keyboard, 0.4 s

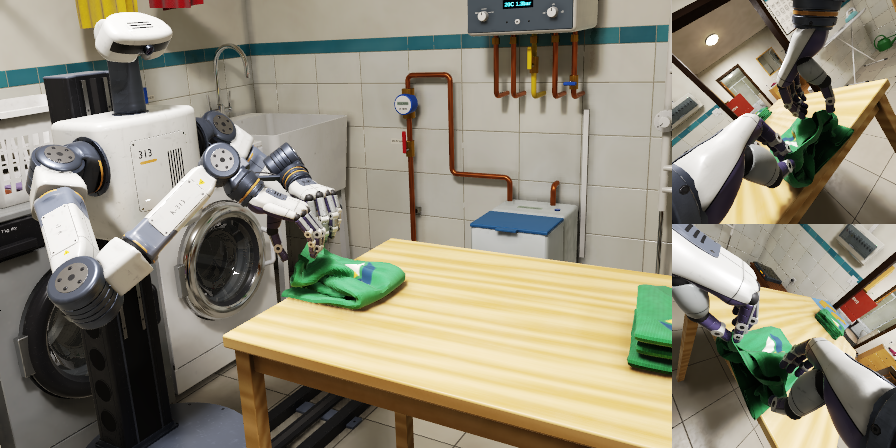R -100 428 1281, 15 99 -1, 99 -15 -6, 44, tips 15 17 125, 21 76 126, 4 76 125, -13 77 122, -27 79 109. L -64 433 1382, 22 89 -41, -42 47 78, 0, tips 16 -35 123, 21 -47 125, 6 -47 126, -13 -47 121, -27 -49 109. Base. Camera 1314, -2 28 96, 100 7 0

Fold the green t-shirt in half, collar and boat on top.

R> f6
